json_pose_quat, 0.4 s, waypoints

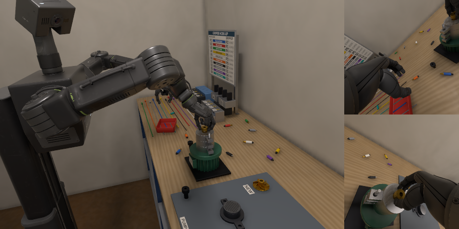R 563 -2 190, 0 0 -100, 88 -47 0, 22, tips 12 22 104, 20 57 105, 5 58 105, -8 34 54, -18 33 49. L 451 273 240, 0 0 -100, -100 -1 0, 38, tips 12 -14 104, 20 -65 106, 6 -65 106, -9 -34 55, -18 -33 50. Base. Camera 285 -818 604, 17 91 -37, 97 -22 -9
{"right": {"position": [0.563, -0.002, 0.190], "rotation": [0.002, -0.857, -0.515, 0.000], "gripper": 0.022, "thumb": [0.012, 0.022, 0.104], "index": [0.020, 0.057, 0.105], "middle": [0.005, 0.058, 0.105], "ring": [-0.008, 0.034, 0.054], "little": [-0.018, 0.033, 0.049]}, "left": {"position": [0.451, 0.273, 0.240], "rotation": [0.002, 0.709, -0.705, 0.001], "gripper": 0.038, "thumb": [0.012, -0.014, 0.104], "index": [0.020, -0.065, 0.106], "middle": [0.006, -0.065, 0.106], "ring": [-0.009, -0.034, 0.055], "little": [-0.018, -0.033, 0.050]}, "base": [0.000, 0.000, 0.000]}

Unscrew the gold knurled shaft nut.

{"right": {"position": [0.563, -0.004, 0.191], "rotation": [0.004, -0.534, -0.846, 0.001], "gripper": 0.005, "thumb": [0.014, 0.039, 0.099], "index": [0.019, 0.050, 0.103], "middle": [0.005, 0.049, 0.102], "ring": [-0.008, 0.034, 0.051], "little": [-0.017, 0.033, 0.046]}, "left": {"position": [0.451, 0.271, 0.240], "rotation": [0.001, 0.709, -0.705, 0.000], "little": [-0.018, -0.033, 0.049]}}
